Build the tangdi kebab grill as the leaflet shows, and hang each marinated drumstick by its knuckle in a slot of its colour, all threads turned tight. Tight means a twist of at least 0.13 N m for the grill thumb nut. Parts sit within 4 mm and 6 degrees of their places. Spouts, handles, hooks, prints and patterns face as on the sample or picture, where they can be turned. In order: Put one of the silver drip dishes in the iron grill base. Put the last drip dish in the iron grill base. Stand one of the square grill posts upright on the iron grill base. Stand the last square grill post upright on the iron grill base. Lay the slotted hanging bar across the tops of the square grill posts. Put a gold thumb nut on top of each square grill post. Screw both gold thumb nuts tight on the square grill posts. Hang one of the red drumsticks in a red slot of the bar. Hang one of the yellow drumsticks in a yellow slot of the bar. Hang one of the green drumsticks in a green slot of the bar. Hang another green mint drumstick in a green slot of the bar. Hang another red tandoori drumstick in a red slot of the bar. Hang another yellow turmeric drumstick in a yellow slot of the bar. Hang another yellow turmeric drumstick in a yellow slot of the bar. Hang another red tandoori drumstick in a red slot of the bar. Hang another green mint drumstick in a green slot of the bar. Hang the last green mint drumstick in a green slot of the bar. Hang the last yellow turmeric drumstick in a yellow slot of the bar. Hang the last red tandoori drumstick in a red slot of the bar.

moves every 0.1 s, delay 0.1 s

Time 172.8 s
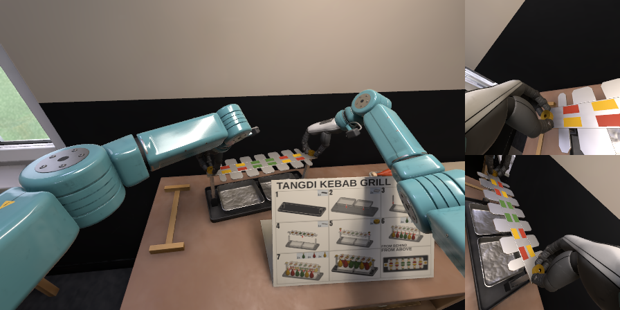C536 R571596385500600500430500571015t516533624i524563625m506563625e587563300 L482596361500600500573500432015t515469624i525439625m506438625e445548296 E494536

R500501500500503500500 L500501500500503500500
R500501500500520500500 L500501500500519500500
R500501500499538499500 L500500500500538500500
R499501500500549499500 L499500500499549499500
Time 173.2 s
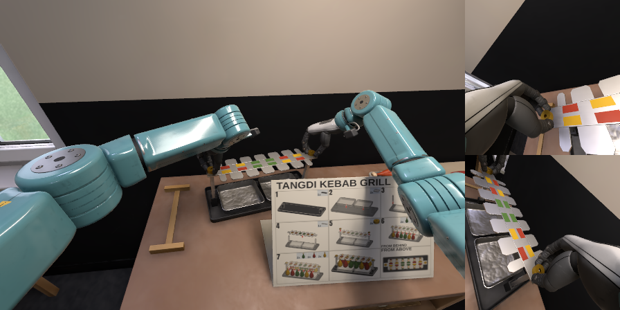C536 R571596385500600500445500583015t515533624i524563625m506563625e590568297 L482596362499600500560500420015t515469624i525439625m506438625e437548296 E494536

R499501500500554500500 L499501500499554499500e448500493
R500501500500556500500 L500501500500556499500
R500501501500557500500 L500501500500557500500
R500500501501554500500 L499501500500554500500e476503493
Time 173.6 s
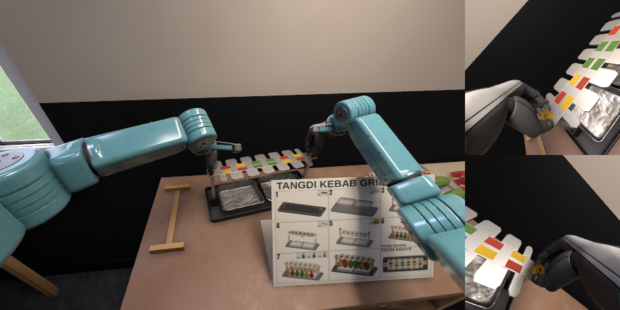C536 R571596385500600499518501598015t515533624i524563625m506563625e586574297 L483596362500600500487500401015t515469624i525439625m506438625e419550293 E494536

R500500501501550499500 L499500501500549499500
R501500500500546499500t501516495i498492498m500492497 L499500501500546499500t502484495i498508498m499508497
R501500500500543499500t500504499i500498499m500498499 L499500501500543499500t500496499i499502499m500502499
R501500500500541500500t500499500i500501500m500501500 L500500501500542500500t500501500i500499500m500499500
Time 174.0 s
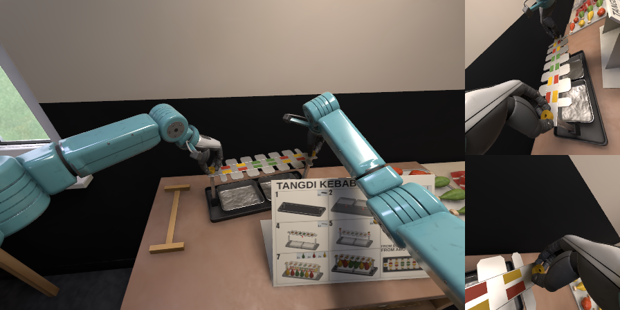C536 R571596385500600500577500564016t515532624i524563625m506563625e572569303 L482596362500600500426500432016t516469624i525439625m506438625e418552293 E494536

R500500500500534500500i500502500m500502500 L500500500500535500500t499502500m501499500
R500500500500522499500t500499499i500503500m500502500 L501500500500522499500t500502500i500499500m500498500
R500500500500504499500t501499500i500503500m500503500 L501500500500504500500t500502500i500498500m500498500
R500500501500482500500t501497500i500504500m500503500 L500500500500483501500t500503500i500496500m500496500
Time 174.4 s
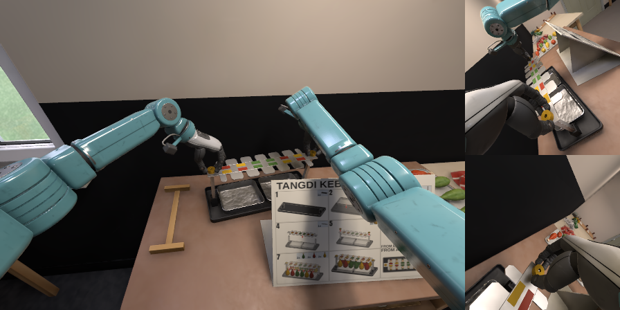C536 R571596385500600500596500528021t515530624i524565625m506565625e562560306 L482596362501600500406501467021t516472624i525437625m507435625e425553294 E494536

R501501500500468501500 L500500500500469501500i500497500m500497500e474494494
R501500499500462500500i500501500 L500500499500462500500i499497500
R500500500500459500500t500498500e538520485 L501500499500459499500e486498496
R500500500500456501500 L501499500500456499500e496504498
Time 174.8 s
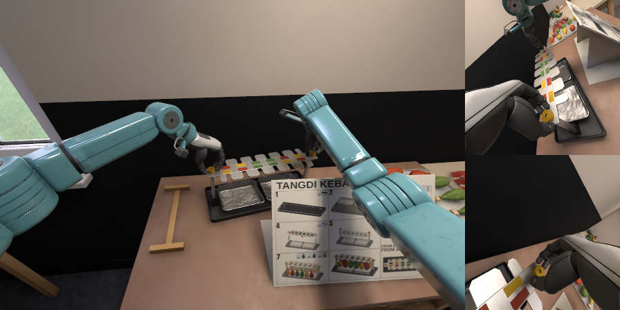C536 R571596385501600500574500567026t515527624i524568625m506568625e576571301 L482596361499600500429499430027t515474624i525433625m506432625e416551292 E494536

R500501500499452501500 L501500500500452500500
R500501500499448501500 L501500500500448500500
R500500501500445501500 L500499501501444500500
R501499501500443502500m500499500 L500500501501442500500i500501500m500501500
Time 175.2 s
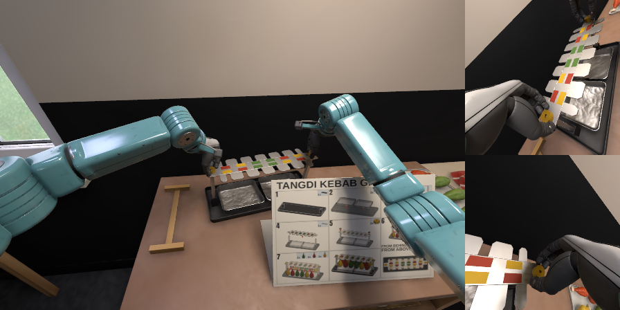C536 R570596385501600499513501599027t515526624i524568625m506568625e589573296 L482596361500600499491499400027t515474624i524432625m506432625e423551294 E494536

R501500500500445502500t500505500i499495500m500495500 L500500501500445500500t500495500i500505500m500505500e548496507
R500499501500450502500 L500500500500449500500
R499499501500457501500m500495500 L500500499500456501500i500505500m500505500e550489502
R499499500501474501500t500501500i500495500m500499500 L500500499500473501500t500496500i499506500m500505500
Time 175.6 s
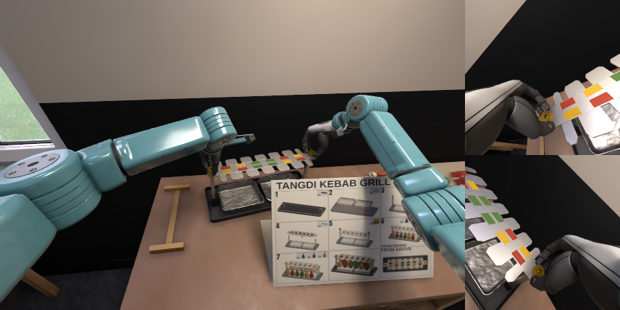C536 R570596385500600499442501581020t516529624i524564625m506564626e588564300 L482596362501600500562500421020t515471624i524437626m506436625e442549296 E494536

R500500500501490500500t500506498i500497499m500497498 Lt500499500i499501500m500501500
Rt501516495i499493498m500493497 Lt501489497i499505498m500505498
Rt502523492i498491496m500490495 Lt502479492i498508496m499508495
Rt501517495i499493498m500492497 Lt503474490i498512495m499511494
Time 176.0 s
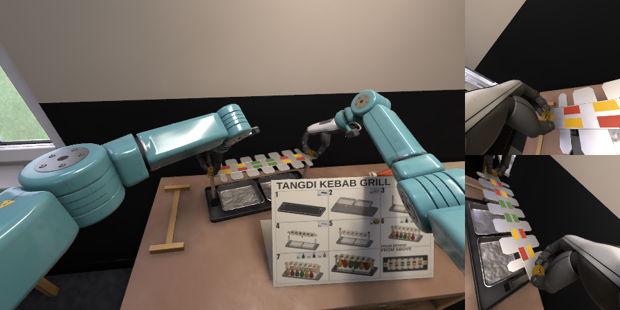C536 R571596385500600500430500571017t516531624i524563625m506563625e587562301 L482596362500600500573500432017t515470624i524438625m507438626e445548296 E494536

Rt501517495i499492498m500491497 Lt503476491
Li498513496m500512495
R500499500500512500500t501517494i498491497 L500500500500512500500
R500500500500531500500 L500500501500531500500
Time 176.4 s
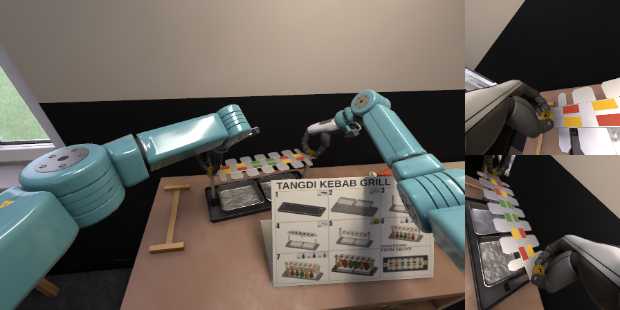C536 R571596385500600500431500573016t516531624i524562625m507563625e588564300 L482596362500600500572500431015t515468624i524438625m506438625e443548296 E494536

R500500499500546499500t501520493i498490497m499490496e516524484 L499500500499546500500e450499498
R499500499500553500500t502522492i498490496m499489495 L499500499499553499500
R499500500500556500500t503524491i498489496m499488495 L500500499499555499500
R500500501500557500500 L500500500500557499500e460503491
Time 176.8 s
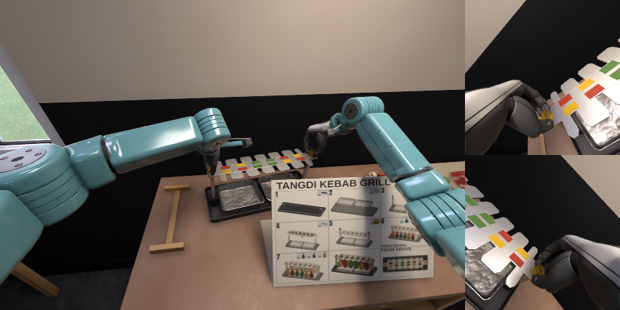C536 R571596385500600499490501599016t514532624i524562625m507563625e591572295 L482596362500600499515499401015t516469624i524439625m507438625e424549295 E494536

R500499501501555500500t504524491 L500500500500556499500
R500499500501551500500 L499500500500551499500e483501495
R500499500500547500500t503521493i499491497m499490496 L500500501500547499500t501479493i498511496m499510496
R500499500500545499500t501509498i499496499m500496499 L500499501500545499500t500491498i499505499m500504499
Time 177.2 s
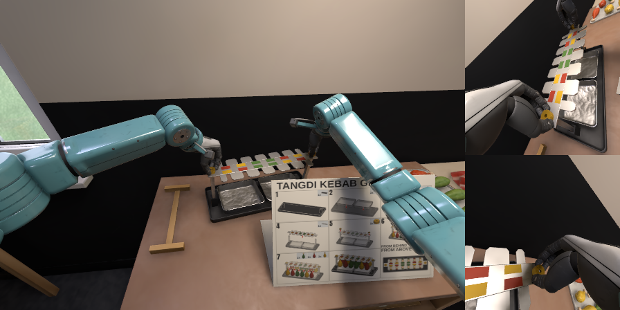C536 R571596385500600500561500579016t515532624i524562625m506563625e579571301 L482596361499600499443499418015t516469624i524438625m507438625e416549292 E494536

R500499500500544499500t500499500i500501500m500501500 L500500501500544499500t500501500i500499500m500499500
R500499500500540499500t500499500 L500500500501539500500t500501500
R499499499500526499500t500499500i500502500m500502500 L500500500501527500500t500501500i500498500m500498500
R499499499500508500500t500499500i500502500m500502500 L500501500500509500500t500502500i500498500m500498500
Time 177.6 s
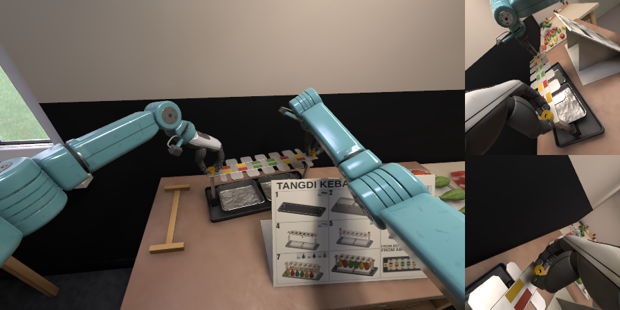C536 R570596385500600500596500530020t514529624i524563625m506565626e563560306 L482596362500600500406500466020t516471624i524437626m506437625e424552294 E494536

R501500500500485500500t500497500i500504500m500503500 L500501500500486501500t500503500i500496500m500496500
R501501500500469500500i500503500 L500500500500469501500e474494494
R501501499500460500500i500501500 L500500499501460500500
R500500500500457501500e540520484 L500500499500458500500t500501500e484492496
